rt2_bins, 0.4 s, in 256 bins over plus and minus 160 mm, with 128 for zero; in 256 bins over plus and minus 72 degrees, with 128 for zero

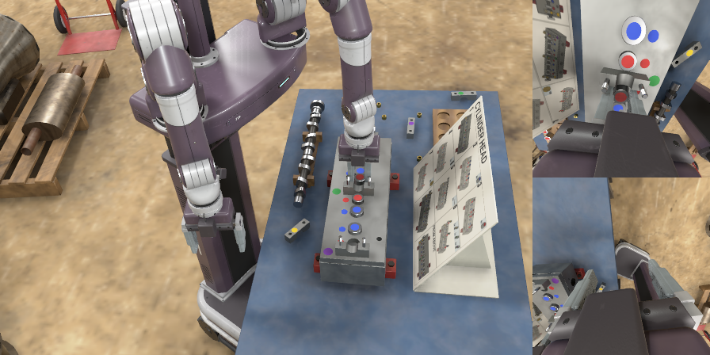R 283 -334 231, 1 0 -100, -79 -61 0, 94. L 370 74 150, 0 0 -100, -87 -49 0, 28. Base. Camera 975 -797 1196, -53 49 -69, 75 65 -12

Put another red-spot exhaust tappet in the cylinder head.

0 128 128 128 128 128 128 0 128 128 120 128 128 128 210 128 128 128
